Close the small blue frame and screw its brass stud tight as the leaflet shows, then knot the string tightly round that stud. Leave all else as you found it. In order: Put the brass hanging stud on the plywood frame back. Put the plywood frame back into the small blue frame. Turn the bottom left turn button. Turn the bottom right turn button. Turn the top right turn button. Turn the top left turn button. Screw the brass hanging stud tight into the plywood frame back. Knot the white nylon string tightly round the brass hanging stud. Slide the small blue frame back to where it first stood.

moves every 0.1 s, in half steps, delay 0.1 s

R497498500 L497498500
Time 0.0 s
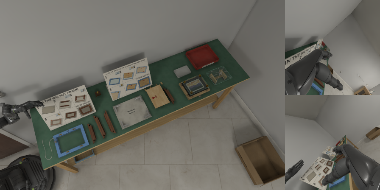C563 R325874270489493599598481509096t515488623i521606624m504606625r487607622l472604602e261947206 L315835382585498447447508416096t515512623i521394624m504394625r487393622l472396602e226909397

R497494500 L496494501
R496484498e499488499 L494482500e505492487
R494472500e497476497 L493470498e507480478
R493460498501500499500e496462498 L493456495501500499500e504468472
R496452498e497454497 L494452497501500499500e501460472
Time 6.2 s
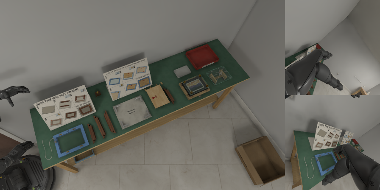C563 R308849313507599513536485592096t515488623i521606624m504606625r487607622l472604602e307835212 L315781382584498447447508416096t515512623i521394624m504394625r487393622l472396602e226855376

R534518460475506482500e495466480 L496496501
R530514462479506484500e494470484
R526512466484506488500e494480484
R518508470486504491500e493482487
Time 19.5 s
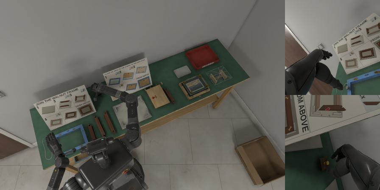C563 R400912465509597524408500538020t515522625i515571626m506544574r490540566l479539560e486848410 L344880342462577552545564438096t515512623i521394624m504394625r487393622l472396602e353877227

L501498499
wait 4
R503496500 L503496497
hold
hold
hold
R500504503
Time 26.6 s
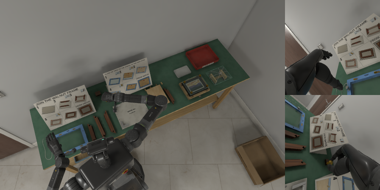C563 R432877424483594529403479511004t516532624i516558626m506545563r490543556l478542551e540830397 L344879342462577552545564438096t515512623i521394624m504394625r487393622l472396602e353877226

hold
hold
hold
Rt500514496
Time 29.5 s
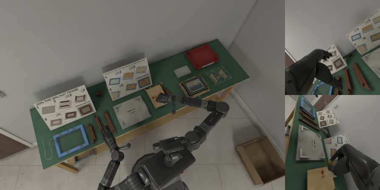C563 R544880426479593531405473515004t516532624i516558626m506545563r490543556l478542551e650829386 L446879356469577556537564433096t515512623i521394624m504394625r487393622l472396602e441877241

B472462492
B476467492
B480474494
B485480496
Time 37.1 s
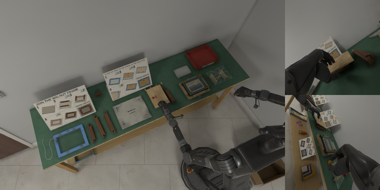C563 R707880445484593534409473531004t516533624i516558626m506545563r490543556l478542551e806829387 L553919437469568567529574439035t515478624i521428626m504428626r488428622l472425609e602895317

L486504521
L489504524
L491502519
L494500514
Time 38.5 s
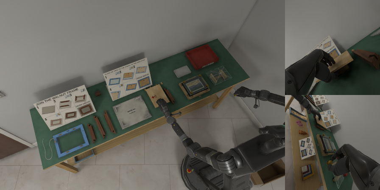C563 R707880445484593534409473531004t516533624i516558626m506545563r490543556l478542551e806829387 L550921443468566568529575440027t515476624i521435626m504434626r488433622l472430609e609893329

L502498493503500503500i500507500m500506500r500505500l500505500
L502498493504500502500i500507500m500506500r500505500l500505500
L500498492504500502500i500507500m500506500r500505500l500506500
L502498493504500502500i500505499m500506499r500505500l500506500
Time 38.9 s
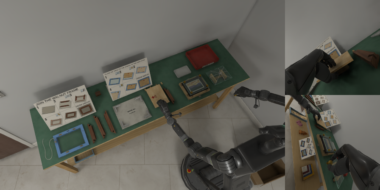C563 R707880445484593534409473531004t516533624i516558626m506545563r490543556l478542551e806829387 L550920443467564569528576442021t515477624i521443626m504441626r488438622l472436609e611894330

Rt500514496 L502498493i500502499m500506500r500505500l500506500
L500498494504500502500t500497500i500505499m500501500r500507500l500507500e517504506
L499496493504500502500t501490499i500507498m500501499r500509500l501509500e520504507
L500492494506500503500m500501498e518504508
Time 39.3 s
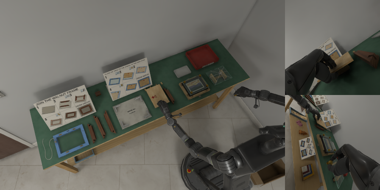C563 R707880445484593534409473531004t515533624i516558626m506545563r490543556l478542551e806829387 L551920442466562571527578444016t515477624i521446626m504445626r488445622l472444610e613895330

L500486494506500503500t500490498i499509497m500503499r500505500l501505499
L500484494508500503500t500490498r500503498
L500482494508500503500t501489497i499509497m500503499r501504498
L500480497508500503500t501488497i499509496m500503499r501504498
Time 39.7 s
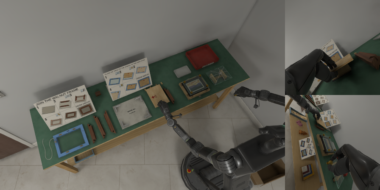C563 R707880445484593534409473531004t515533624i516558626m506545563r490543556l478542551e806829387 L551918441465559573525581447009t515473624i521449626m504448625r487451623l473451609e616895331

L500476497510500505500t501488497i499510496m500503499
L500468497513500505500t501488497
L500462497515500508500t501487497i498510496m500502499
L499456496518500508500t501486496i498510496m500503499r501504498e507500505
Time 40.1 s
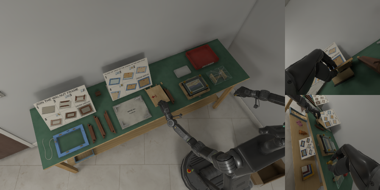C563 R707880445484593534409473531004t515533624i516558626m506545563r490543556l478542551e806829387 L551912441463551578522586454004t515470624i522451625m504450624r487452622l473452609e619895332

L499452496519500509500t501485496i498511496e503500500
L500448492519500509500t501484495i499511495m501504499e500502494
L503444489519500509500t501483495i499511495e503504492
L505440485521500508500t502481494e505506487
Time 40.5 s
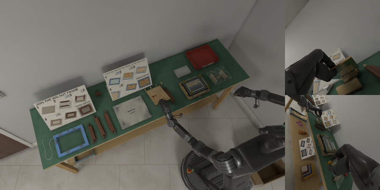C563 R707880445484593534409473531004t515533624i516558626m506545563r490543556l478542551e806829387 L551903441461539583516592465001t515469624i521453624m504452624r488453621l473452609e620896332

L508436482521500508500t502480494i499511495m500503498r501504498e509508489
L508436479519500509500i499515494m500504498e510508491
L508440479517500509500t501481493i499517492m500505497e507506490
L505454485514500506500t501480493e502504490
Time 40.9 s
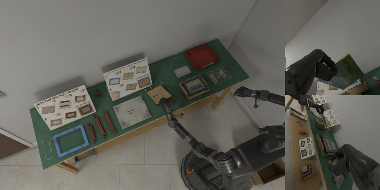C563 R707880445484593534409473531004t515533624i516558626m506545563r490543556l478542551e806829387 L553892438459527587512596475001t516467623i521451625m504452624r488453621l473452609e621897330

L503468489511500503500t501477491i496515493m500505497e499502493
L500484494
Lt501476491i497517492m501506497r501504498
L497496497501500501500t501475490
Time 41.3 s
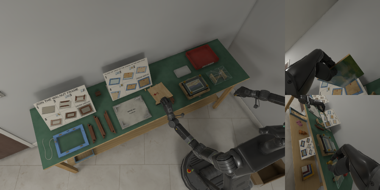C563 R707880445484593534409473531004t515533624i516558626m506545563r490543556l478542551e806829387 L554885436458520589509598482000t516467623i522451625m504452624r488453621l473452609e621898328

Lt501474489i497518491
hold
R500492500 L502496490t501472488i498520490m500507496
R501486507 L507492478500504500500
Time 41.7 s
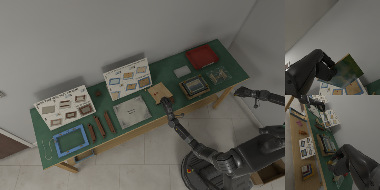C563 R707880445484593534409473531004t515533624i516558626m506545563r490543556l478542551e806829387 L554885436458519589508598482000t516467623i522451625m505452624r488454621l473452609e621898328

R505476517 L516484455500510500500
R506466524 L526474430500516500500
R506464527 L538466411501520499500
R505468523 L542462401501522499500
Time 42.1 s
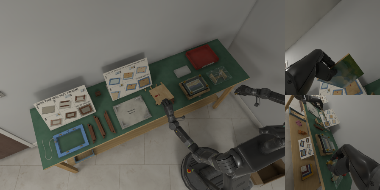C563 R709875449484593534409473531004t515533624i516558626m506545563r490543556l478542551e805829388 L557882427464520591507598481000t516466623i521451625m505452624r488454621l473452609e618902312

R504478513 L548466407503526500500
R503488506 L553472424501530501500
L557482447500534500500t501472488m500508495
L562490467500538500500
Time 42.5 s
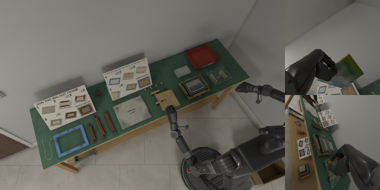C563 R709872452484593534409473531004t515533624i516558626m506545563r490543556l478542551e805828388 L566876412479520596505598481000t516466623i521451625m505452624r488454621l473452609e613903295

L564496482501540499500
L566498489503542500500
L567498490503542500500
L567498487500542500500e469486490
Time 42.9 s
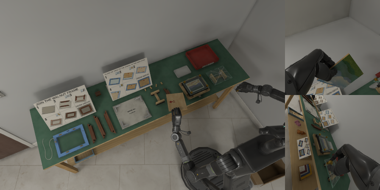C563 R710872452484593534409473531004t515533624i516558626m506545563r490543556l478542551e805828388 L580875407504520598500598480000t516466623i521451625m503453624r488454621l473452609e605900286

L568498489500542500500e470486497
L568498489500542500500
L568500492501542499500
L567498493501542499500
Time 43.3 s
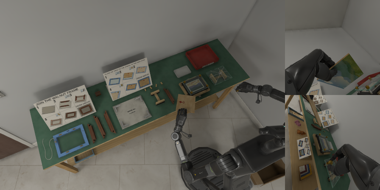C563 R710872452484593534409473531004t515533624i516558626m506545563r490543556l478542551e805828388 L595875405531520593494598481000t516466623i521451625m503453624r488454621l473452609e599897284

L567498493500542500500
L568498492500542500500
L568500492500542500500
L568500492501542499500
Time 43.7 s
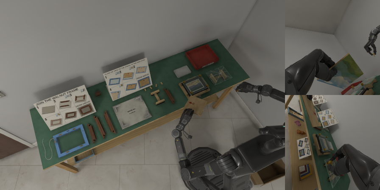C563 R710872452484593534409473531004t515533624i516558626m506545563r490543556l478542551e805828388 L609875403555520581489598483000t516467623i521451625m503453624r488454621l473452609e593894287

L570498493500542500500
L571498495500542500500t500472488m502508495
L568498494501542501500
L565498494501540499500
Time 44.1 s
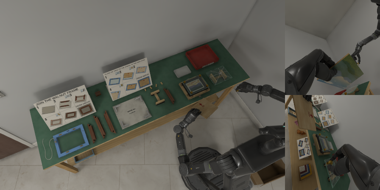C563 R710872452484593534409473531004t515533624i516558626m506545563r490543556l478542551e805828388 L624875401576520562485598487000t516467623i521451625m504452624r488454621l473452609e590892295

L556498492501534499500
L540498496500524500500
L523498495500514500500
L509498498
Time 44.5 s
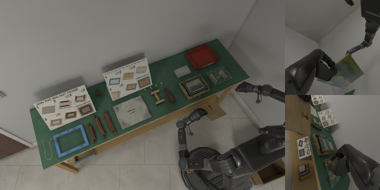C563 R710872452484593534409473531004t515533624i516558626m506545563r490543556l478542551e805828388 L636875399588520542482598491000t516467623i521451625m507452624r488454621l473452609e590892304

hold
hold
hold
hold
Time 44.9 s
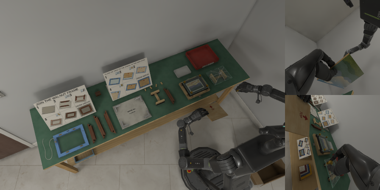C563 R710872452484593534409473531004t515533624i516558626m506545563r490543556l478542551e805828388 L637875399589519541483598491000t516467623i521451625m507452624r488454621l473452609e590892304

hold
hold
L496498498i497519491m498509494
hold
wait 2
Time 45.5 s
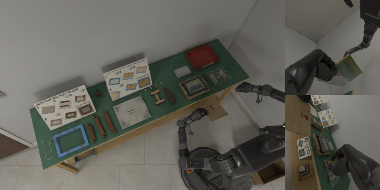C563 R710872452484593534409473531004t515533624i516558626m506545563r490543556l478542551e805828388 L637875399589519541483598491000t516467623i522452625m503453624r488454621l473452609e590891304

Lm502507496
B501502500
B501506500
R496496498 B502510500
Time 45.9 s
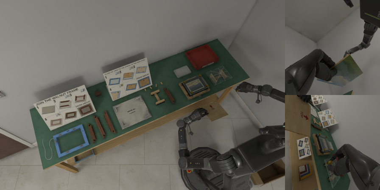C563 R709872452484593534409473531004t515533624i516558626m506545563r490543556l478542551e805828388 L636875399589520541482598491000t516467623i522452625m503453624r488454621l473452609e590891304

B504514500
Lm502508495 B505518500
B506522500
B507526500
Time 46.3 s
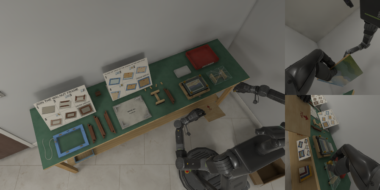C563 R702872451484593534409473531004t515533624i516558626m506545563r490543556l478542551e799828387 L629875398589519541483598491000t516467623i522452625m506453624r488454621l473452609e584891303

B508530501
L499498499 B509534501
B510537500
Li497517492m497509495 B511541500
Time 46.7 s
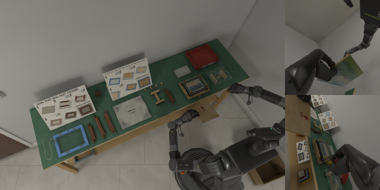C563 R689872448484593534409473531004t515533624i516558626m506545563r490543556l478542551e786828385 L616875395589519542483598491000t516467623i522452625m508453624r488454621l473452609e572891301

B511545501
B512548501
B513550500
Li498518491m497510494 B515554500
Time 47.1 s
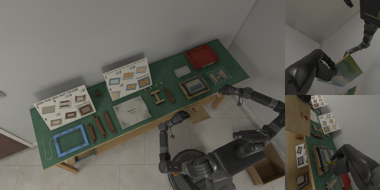C563 R669872445484593534409473530004t515533624i516558626m506545563r490543556l478542551e767828382 L596875392589519542483598491000t516467623i521451625m508453624r488454621l473452609e553891297

B515556501
B516559501
B516562501
B517564500
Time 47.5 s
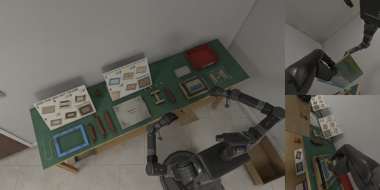C563 R644872441484593534409473530004t515533624i516558626m506545563r490543556l478542551e743828378 L571875388589519542483598491000t516467623i521451625m507453624r488454621l473452609e528891293

B517566500
B518567501
B518569501
B518570501
